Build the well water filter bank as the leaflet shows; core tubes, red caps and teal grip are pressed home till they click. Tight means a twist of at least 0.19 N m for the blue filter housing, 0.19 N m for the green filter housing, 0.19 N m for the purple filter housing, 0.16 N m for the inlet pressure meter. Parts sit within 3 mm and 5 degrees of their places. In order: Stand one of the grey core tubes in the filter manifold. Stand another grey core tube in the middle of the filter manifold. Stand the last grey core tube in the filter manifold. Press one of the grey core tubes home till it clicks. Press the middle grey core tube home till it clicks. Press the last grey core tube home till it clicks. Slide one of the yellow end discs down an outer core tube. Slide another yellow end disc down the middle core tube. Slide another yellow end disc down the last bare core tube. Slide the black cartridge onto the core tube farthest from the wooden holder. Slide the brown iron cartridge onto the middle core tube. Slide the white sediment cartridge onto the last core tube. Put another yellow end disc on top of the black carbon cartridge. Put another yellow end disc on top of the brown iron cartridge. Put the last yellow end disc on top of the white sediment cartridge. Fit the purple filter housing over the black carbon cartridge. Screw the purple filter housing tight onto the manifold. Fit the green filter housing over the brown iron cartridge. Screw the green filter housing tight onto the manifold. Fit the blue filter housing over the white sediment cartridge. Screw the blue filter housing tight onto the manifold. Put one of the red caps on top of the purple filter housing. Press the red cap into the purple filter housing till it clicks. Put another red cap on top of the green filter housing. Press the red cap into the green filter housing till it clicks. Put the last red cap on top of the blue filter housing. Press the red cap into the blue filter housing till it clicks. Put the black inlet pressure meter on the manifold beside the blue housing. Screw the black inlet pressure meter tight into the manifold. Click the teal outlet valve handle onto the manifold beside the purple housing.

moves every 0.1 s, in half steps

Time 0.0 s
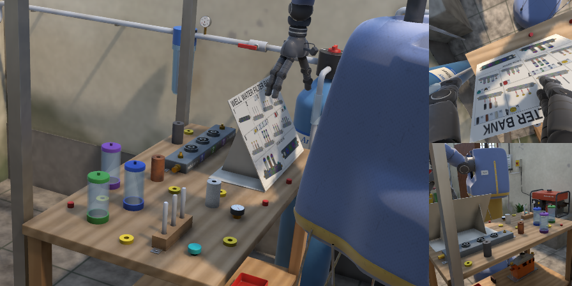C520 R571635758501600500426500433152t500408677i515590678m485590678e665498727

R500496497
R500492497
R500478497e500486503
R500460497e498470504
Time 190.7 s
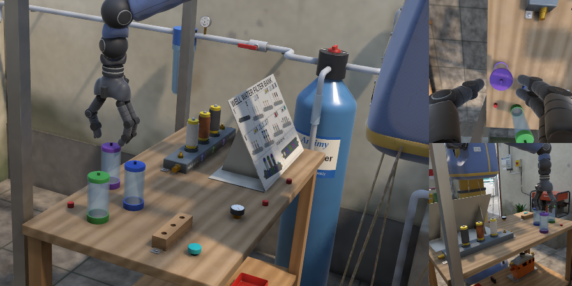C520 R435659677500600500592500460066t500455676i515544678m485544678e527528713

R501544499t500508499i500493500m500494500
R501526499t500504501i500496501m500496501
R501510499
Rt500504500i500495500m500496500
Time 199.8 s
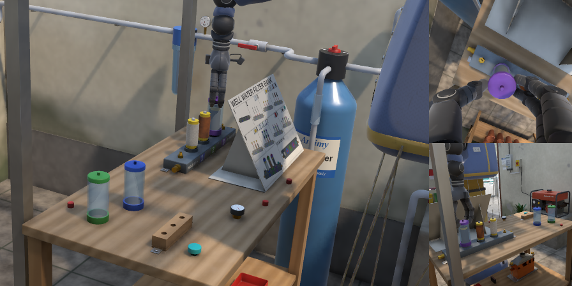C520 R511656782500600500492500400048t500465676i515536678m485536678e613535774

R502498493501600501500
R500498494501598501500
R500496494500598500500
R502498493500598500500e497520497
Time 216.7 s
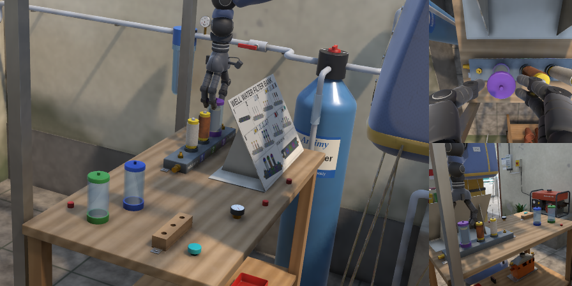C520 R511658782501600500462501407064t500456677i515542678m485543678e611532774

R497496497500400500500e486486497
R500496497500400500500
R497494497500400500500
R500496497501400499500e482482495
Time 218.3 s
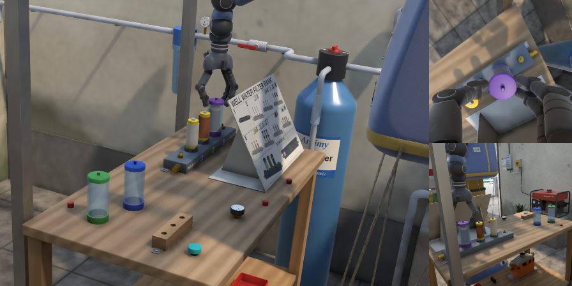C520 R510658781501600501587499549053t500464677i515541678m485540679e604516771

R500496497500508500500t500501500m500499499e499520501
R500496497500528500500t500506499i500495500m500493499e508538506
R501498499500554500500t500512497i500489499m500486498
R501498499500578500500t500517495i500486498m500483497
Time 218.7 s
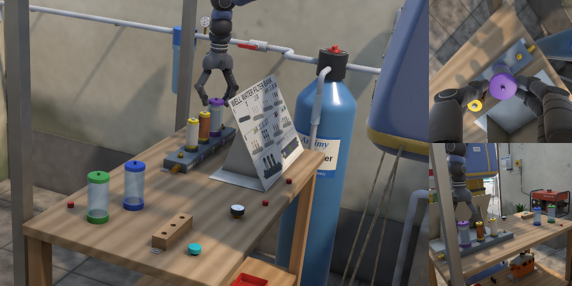C520 R510658781501600500593499537051t500466677i515540678m485540678e606521772

R501496499501592501500
R501496499501598501500t500519494i500487497m500483496
R503496497500600500500
R502498496500598500500m500484497e494514500
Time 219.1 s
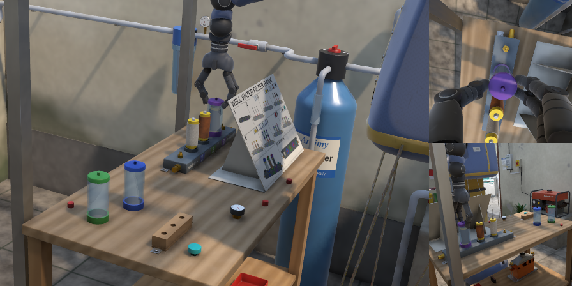C520 R510658782501600500592499461049t500467677i515538678m485538678e608526773

R502496496501592501500
R502496496501592501500
R502498496500596500500
R502496496500598500500e499522499
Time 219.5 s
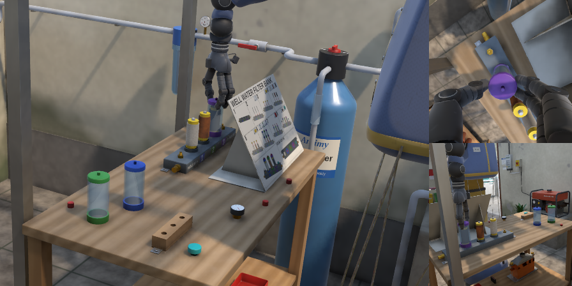C520 R511658782501600501554500416049t500467677i515538677m485538678e609529773

R500496494500598500500
R500498494501600501500e497520500
R502496493501600501500
R500496492501602501500
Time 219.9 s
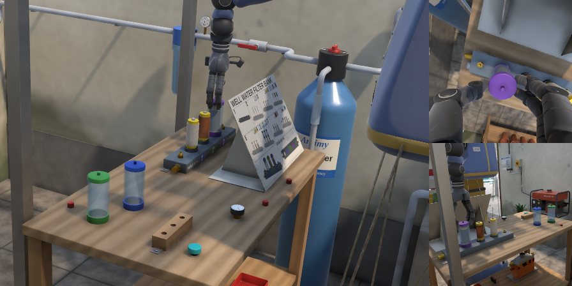C520 R512658783501600500484501401049t500466677i515537677m485538678e611533774

R499498493501602501500
R499496493501600501500e501520499
R498496491499600501500
R496498493499598501500
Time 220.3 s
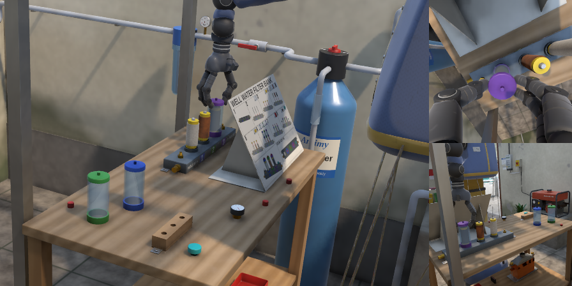C520 R512658782501600500416501446049t500466677i515537677m485537678e613537774

R496498493501592501500e496516498
R497496494501570501500
R497496494500548500500
R496498496500538500500
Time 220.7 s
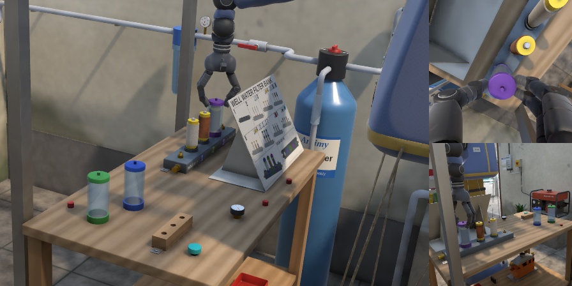C520 R512658782501600500400501497049t500466677i515537677m485537678e614539774

R496498496500536500500
R496496496500536503500
R496498496501536501500
R496498496500536500500
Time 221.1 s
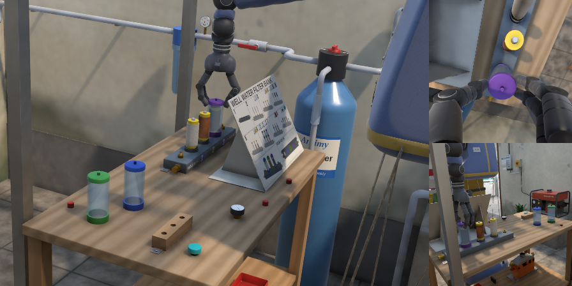C520 R512658781501600500403501524049t500465677i515536677m485537678e614541774

R496496496500536500500
R496498496501538501500e496502498
R496498496501538501500e496494498
R496496496501536501500
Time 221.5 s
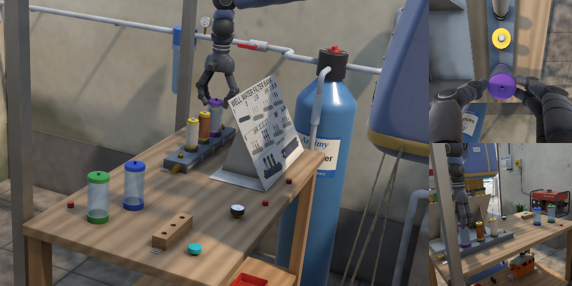C520 R512658781501600500412501547049t500465677i515536677m485537678e614541774

R497498497500534500500
R497498497499526501500
R497498497500518503500
R501496499500500500500
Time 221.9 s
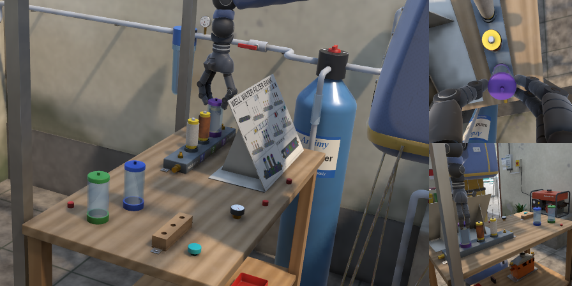C520 R512658781501600500424501565049t500465677i515536677m485537678e614542774

hold
R500496497
hold
hold
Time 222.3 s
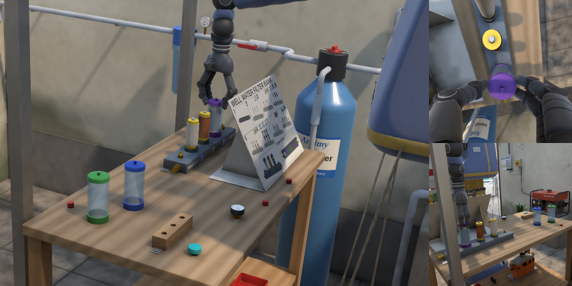C520 R512658781501600500423501564049t500466677i515536677m485537678e614542774

R500496497500502500500
R500496497500506500500e493492498
hold
hold
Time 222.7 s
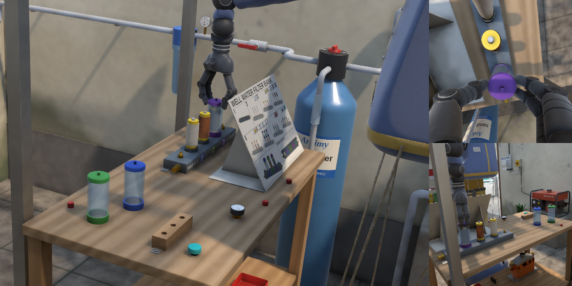C520 R512658781501600500424501565049t500466677i515536677m485537678e614540774

hold
R500494497t500515496i500492499m500490498
R500492497t500505499i500497500m500496500
R500490497t500499500i500501500m500501500
R500484497t500498500i500502500m500502500
R500468497t500497500i500503500m500503500e497480500
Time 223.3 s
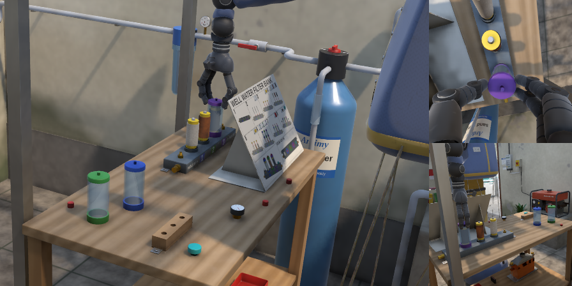C520 R512657781501600500424501565053t500463677i515538678m485539678e614540774

R500454492t500501500i500500499m500500499e490458501
R487454465500494500500t500495500i500505500m500504500e478442496
R473462435500486500500t500492500i500505500m500504500
R462474410501480499500e444458486
